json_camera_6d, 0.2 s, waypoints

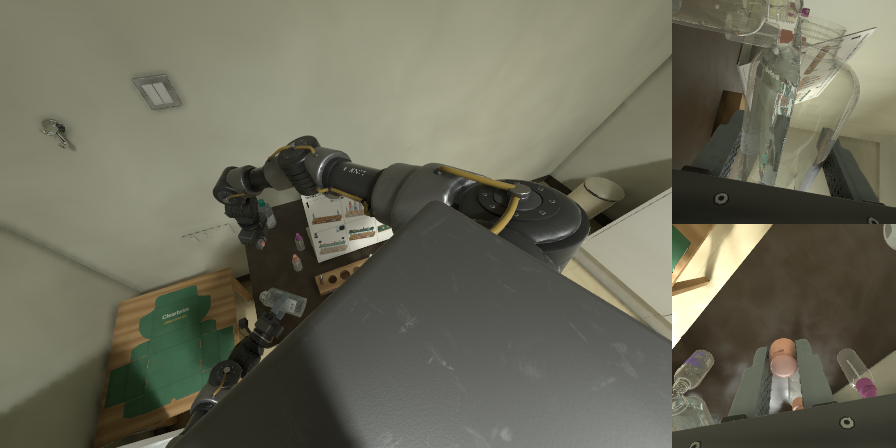R -276 69 826, -1 58 81, 21 -79 57, 22. L -167 257 765, 50 -70 51, 4 -57 -82, 62. Base. Head -44 54. Camera 863, 0 -58 -81
{"right": {"position": [-0.276, 0.069, 0.826], "rotation": [-0.979, -0.170, 0.116, 0.206, -0.795, 0.571], "gripper": 0.022}, "left": {"position": [-0.167, 0.257, 0.765], "rotation": [-0.866, -0.429, 0.257, 0.041, -0.572, -0.819], "gripper": 0.062}, "base": [0.000, 0.000, 0.000], "head": [-0.771, 0.950]}

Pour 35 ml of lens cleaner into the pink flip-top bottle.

{"right": {"position": [-0.276, 0.069, 0.825], "rotation": [-0.979, -0.170, 0.115, 0.206, -0.795, 0.571], "gripper": 0.013}, "left": {"position": [-0.167, 0.256, 0.765], "rotation": [-0.866, -0.428, 0.260, 0.036, -0.572, -0.820], "gripper": 0.056}, "base": [0.000, 0.000, 0.000], "head": [-0.768, 0.949]}
